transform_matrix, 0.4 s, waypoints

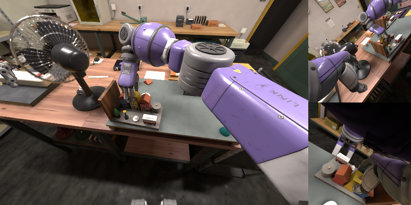R 463 87 146, 0 -1 -100, -98 22 0, 39, tips 15 18 124, 23 71 126, 7 72 125, -11 43 56. L 340 414 289, 0 0 -100, -89 46 0, 53, tips 15 -13 124, 24 -81 125, 6 -81 126, -10 -40 66. Base. Head 0 49. Camera 141 0 465, 66 0 -75, 0 -100 0
right matrix: -0.216 -0.976 0.000 0.463 -0.976 0.216 -0.013 0.087 0.013 -0.003 -1.000 0.146; gripper: 0.039; thumb: 0.015 0.018 0.124; index: 0.023 0.071 0.126; middle: 0.007 0.072 0.125; ring: -0.011 0.043 0.056
left matrix: -0.456 -0.890 0.002 0.340 -0.890 0.456 0.001 0.414 -0.002 -0.001 -1.000 0.289; gripper: 0.053; thumb: 0.015 -0.013 0.124; index: 0.024 -0.081 0.125; middle: 0.006 -0.081 0.126; ring: -0.010 -0.040 0.066
base: 0.000 0.000 0.000
head: -0.002 0.849

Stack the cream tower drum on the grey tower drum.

right matrix: -0.266 -0.964 0.000 0.460 -0.964 0.266 -0.012 0.076 0.012 -0.004 -1.000 0.173; gripper: 0.047; thumb: 0.015 0.016 0.124; index: 0.023 0.078 0.126; middle: 0.006 0.078 0.125; ring: -0.010 0.040 0.065
left matrix: -0.277 -0.961 0.002 0.420 -0.961 0.277 0.006 0.297 -0.007 0.000 -1.000 0.309; middle: 0.006 -0.081 0.125
